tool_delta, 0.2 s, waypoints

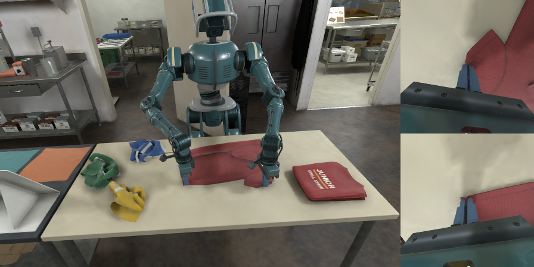R -98 709 734, 0 100 -1, -22 1 98, 4. L 246 709 705, 0 100 0, -20 0 98, 3. Base. Camera 1524, -3 53 85, 100 5 0

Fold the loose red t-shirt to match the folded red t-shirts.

R501501504500500500496 L499501504499500500503 B500500500
